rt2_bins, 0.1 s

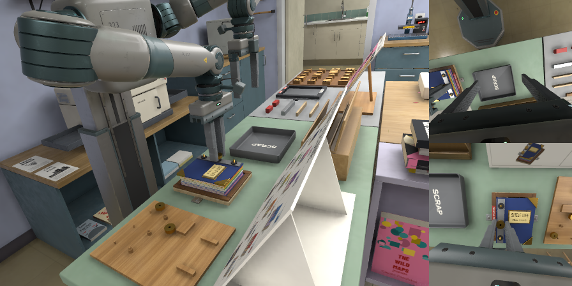R 490 -93 74, 0 0 -100, -8 -100 0, 24. L 459 167 191, 0 0 -100, 0 100 0, 121. Camera 891 -651 431, -53 73 -42, 83 54 -11

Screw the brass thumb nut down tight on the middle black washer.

0 128 128 128 127 127 85 255 128 128 128 128 128 128 14
